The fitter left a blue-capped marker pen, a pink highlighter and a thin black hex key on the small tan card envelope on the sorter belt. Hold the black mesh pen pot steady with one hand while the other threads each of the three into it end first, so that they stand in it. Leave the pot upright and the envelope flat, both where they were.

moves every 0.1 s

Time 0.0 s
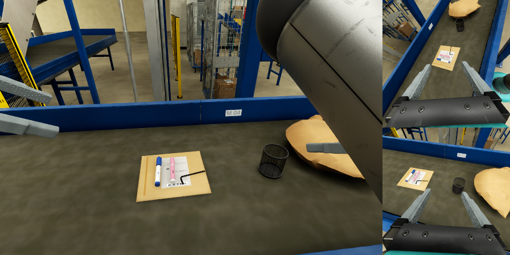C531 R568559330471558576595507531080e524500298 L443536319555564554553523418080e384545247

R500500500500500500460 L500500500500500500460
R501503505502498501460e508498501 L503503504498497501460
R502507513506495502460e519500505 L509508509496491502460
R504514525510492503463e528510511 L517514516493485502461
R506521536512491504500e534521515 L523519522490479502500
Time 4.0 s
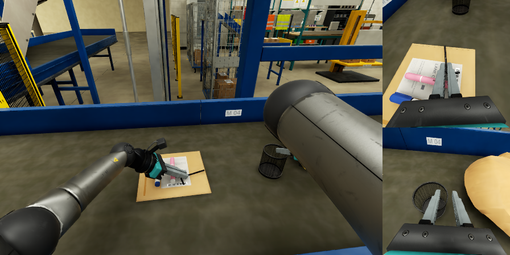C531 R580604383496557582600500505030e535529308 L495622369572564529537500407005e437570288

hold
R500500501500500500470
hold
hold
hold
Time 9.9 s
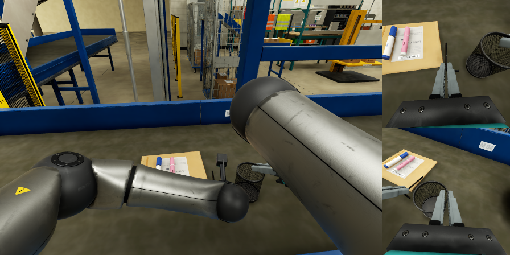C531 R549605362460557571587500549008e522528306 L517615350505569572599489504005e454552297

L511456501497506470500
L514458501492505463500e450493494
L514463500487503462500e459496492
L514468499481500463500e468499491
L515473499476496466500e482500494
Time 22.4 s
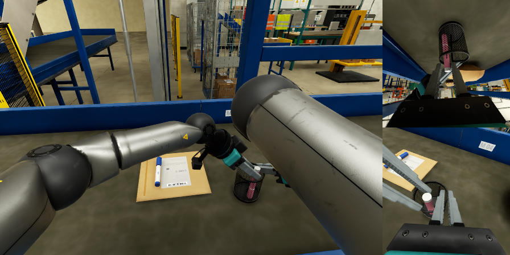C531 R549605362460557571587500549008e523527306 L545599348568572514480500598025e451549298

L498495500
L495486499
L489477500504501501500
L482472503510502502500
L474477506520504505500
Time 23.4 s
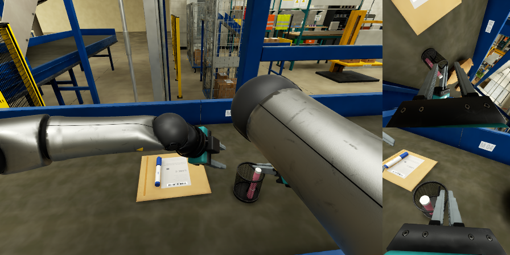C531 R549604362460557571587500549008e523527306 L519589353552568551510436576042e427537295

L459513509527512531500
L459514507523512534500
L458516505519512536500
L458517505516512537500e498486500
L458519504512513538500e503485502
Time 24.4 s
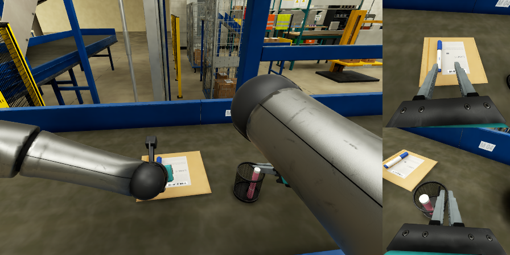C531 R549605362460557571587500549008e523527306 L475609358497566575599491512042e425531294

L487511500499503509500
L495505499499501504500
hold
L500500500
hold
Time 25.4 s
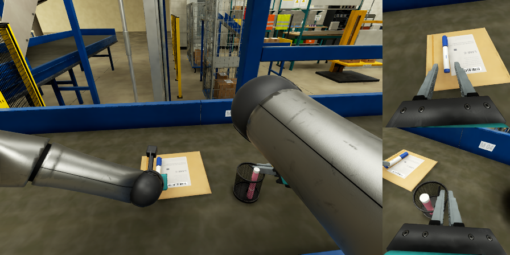C531 R549605362460557571587500549008e523527306 L470619362493567574600500509042e427536295

L500514502
L501508500
L501504500
L500501500
hold
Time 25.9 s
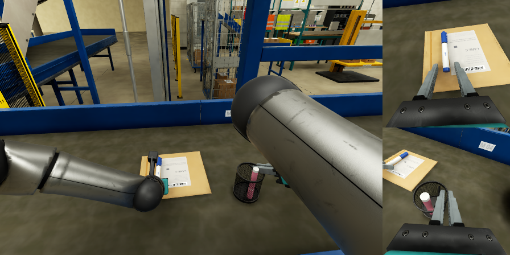C531 R549605362460557571587500549008e523527306 L470623362493567574600500509042e428540295

L499501500500500500460
L500501500500500500460
L500501500500500500460
hold
hold
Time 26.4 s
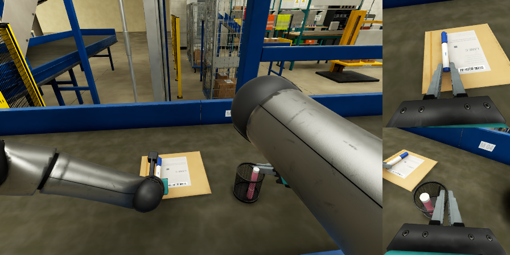C531 R549605362460557571587500549008e523527306 L470623362493566574600500509017e428540295

hold
hold
hold
L501490500499500499500e500490501
L503479500499499497500e494482499
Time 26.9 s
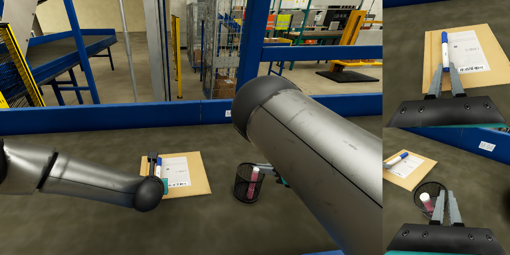C531 R549605362460557571587500549008e523527306 L470622362493567574600500509016e427538295

L510468501500496489500e490482497
L518463501501493480500e485486494
L527458502499490470500e484489492
L532460501497488464500e484493492
L535463500494488462500e488499494
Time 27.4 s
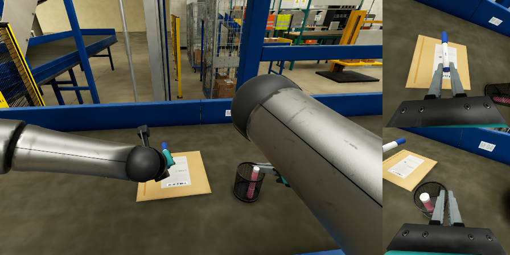C531 R549604362460557571587500549008e523527306 L482601362511568573588459525016e420530292

L536466499491488462500e492502495
L536468498487488463500e494503497
Re500499500 L535469497484488464500e498502499
Re500499500 L535468497482489466500e502499501
Re501500500 L535471495479490468500e505500503
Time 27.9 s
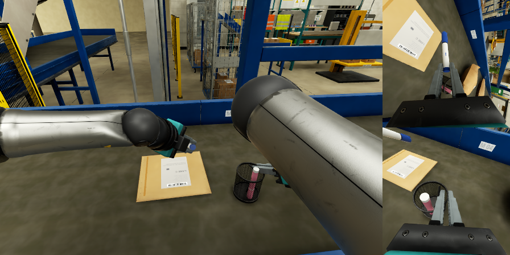C531 R549605362460557572587500549008e523527306 L502583361543567561535426557016e418532291

Re501498500 L535471494476490469500e509500505
L535472493473490471500
L536472491470491473500
L536473489468492476500
L533476488469494480500
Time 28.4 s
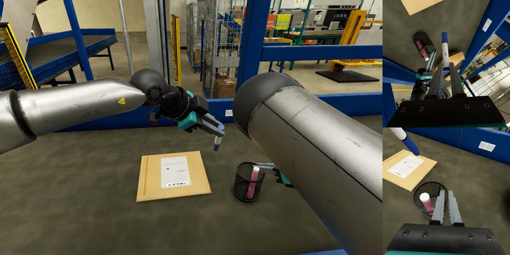C531 R549604362460557571587500549008e523526306 L521567357568564536488462592016e426532295

L530480488471496483500
L524487489478498488500
L518494491485499493500
L510498495493500497500
L503499498498500499500
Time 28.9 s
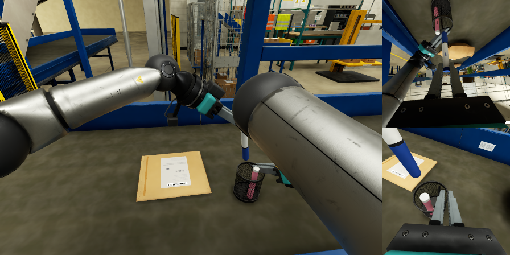C531 R549604362460557571587500549008e523526306 L533561352579559516480500598016e435534298

hold
hold
L505507502500500504500
L511515503499500508500
L515524503497500511500
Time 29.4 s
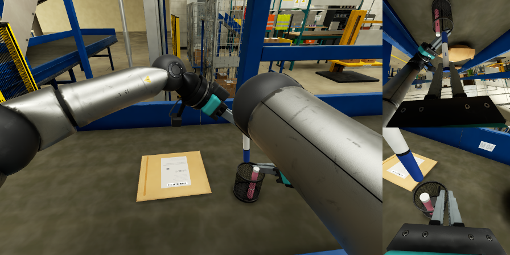C531 R549604362460557571587500549008e523526306 L535564352576563516480500598016e439533298

L513531503497500512500
L509535502499500508500
L504537501
L501538501
L501536500500500500500
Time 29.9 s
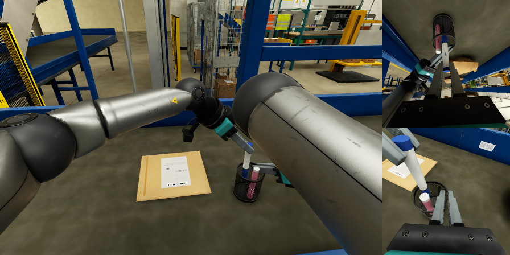C531 R549604362460557571587500549008e523526306 L539583353568572514480500598016e448538299

L501529500
L501521501
L500516500
L500513500
L500507500
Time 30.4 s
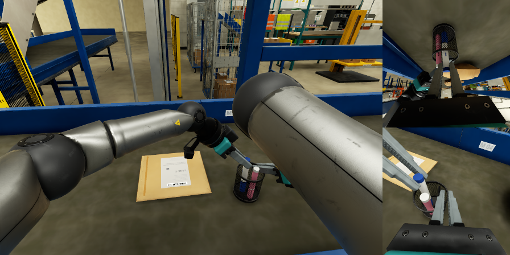C531 R549604362460557571587500549008e523526306 L540595353568572514480500598016e450545299

L500502500
hold
hold
L500500500500500500512
hold
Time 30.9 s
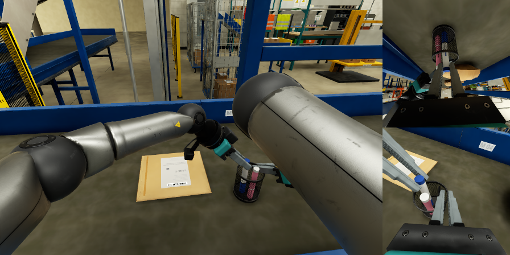C531 R549604362460557571587500549008e523526306 L540595353568572514480500598021e450545299

hold
hold
L498495500
L495486499
L489477498
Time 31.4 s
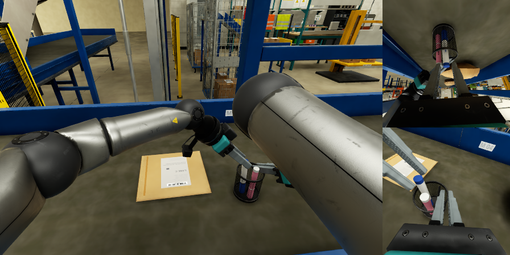C531 R549604362460557571587500549008e523526306 L538591353568572514480500598028e448544299

L482471496
L472471494
L464474492
L464481492500500500532
L472487494
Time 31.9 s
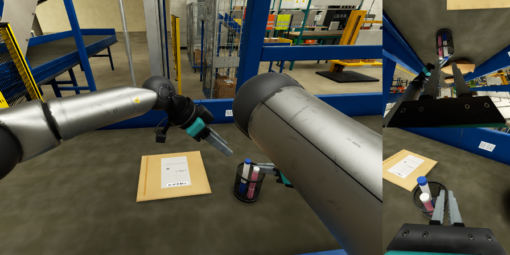C531 R549604362460557571587500549008e523526306 L522578350568572515479499598032e432536297

L484493496
L494498499
hold
hold
hold
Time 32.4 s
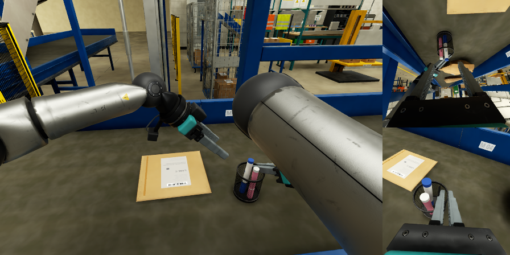C531 R549604362460557571587500549008e523526306 L519577349568572514480500598060e428535295

L500500500
hold
hold
R500498500
R501496501
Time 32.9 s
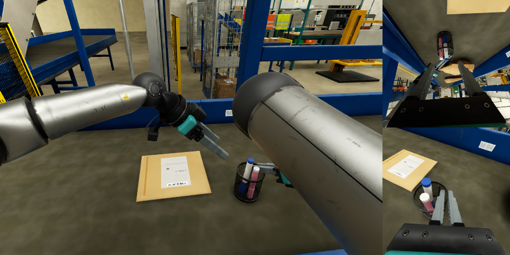C531 R549604362460557571587500549008e523526306 L519577349568572514480500598060e428535295

R504494503500502500500
R508494506500504500500
R514495510500506500500
R520496514500508501500
R526497518500511501500
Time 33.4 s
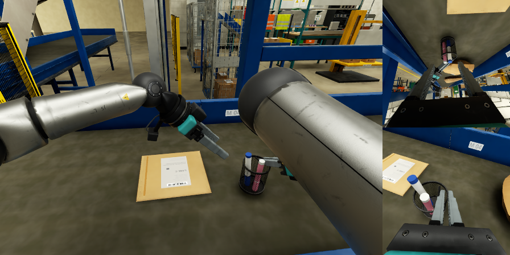C531 R556601367467557575592500540008e525525306 L519577349568572514480500598060e428535295

R530497521500514500500
R532498522500515500500
R533499521500514500500
R532500520500513500500
R527501518500512500500e511502502
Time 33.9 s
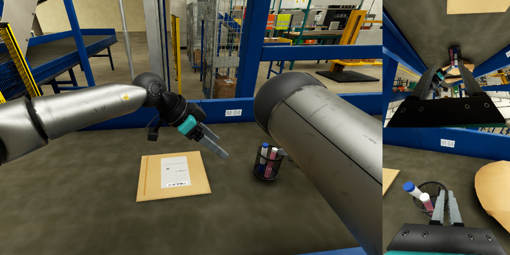C531 R574601379488557581599500515008e531527307 L519577349568572514480500598060e428535295

R521502514500510500500e510503502
R516503510500508500500e507502501
R510504506
R504504503500502500500
R502504501
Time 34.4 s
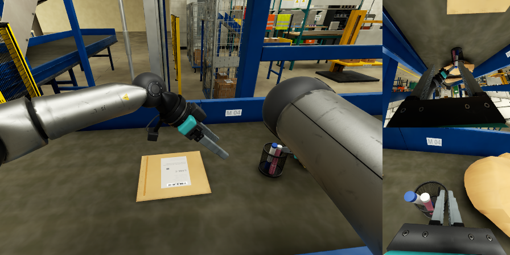C531 R580603383496558582600500505008e535528308 L519577349568572514480500598060e428535295

R500504500
R500503500
hold
hold
R500500500500500500510
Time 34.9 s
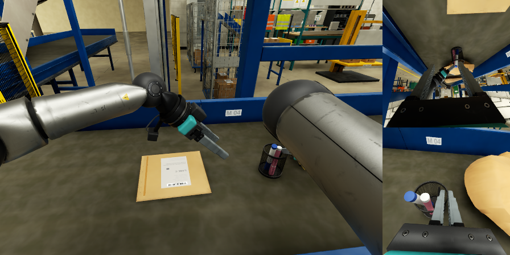C531 R580604383496557582600500505008e535529308 L519577349568572514480500598060e428535295

R500500500500500500507
hold
hold
R500496500
R500489500
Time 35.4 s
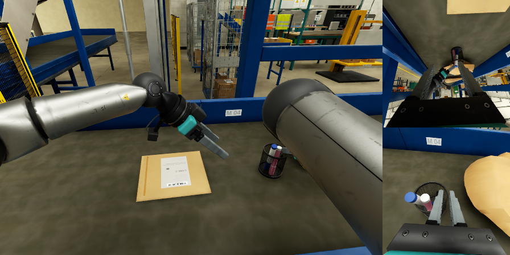C531 R580603383496557582600500505015e535529308 L519577349568572514480500598060e428535295

R500483500
R500480500
R500478493
R500476482e493478496
R501476472500500500540e492477495
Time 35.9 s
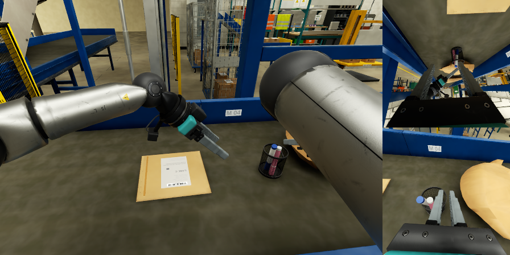C531 R580591378496557582600500504015e532520307 L519577349568572514480500598060e428536295

R500481466500500500540e491479494
R501486467500500500540
R501491474500500500534
R501495485
R500498494
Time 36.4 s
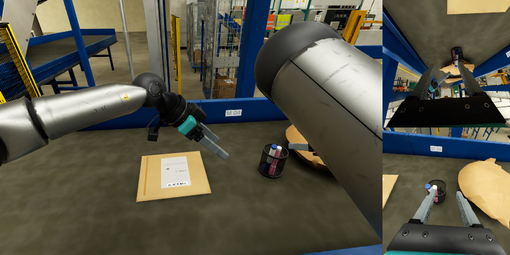C531 R581585365497557582600500504057e528513305 L519577349568572514480500598060e428535295

R500500499
hold
hold
hold
hold
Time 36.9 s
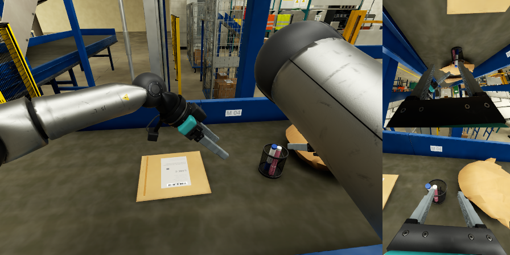C531 R581585365497557582600500504060e528513304 L519577349568572514480500598060e428535295

hold
hold
hold
hold
hold
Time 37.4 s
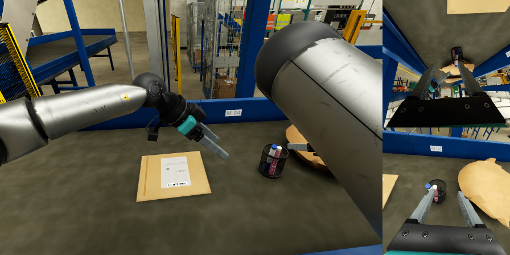C531 R581585365497557582600500504060e528513305 L519577349568572514480500598060e428535295

done
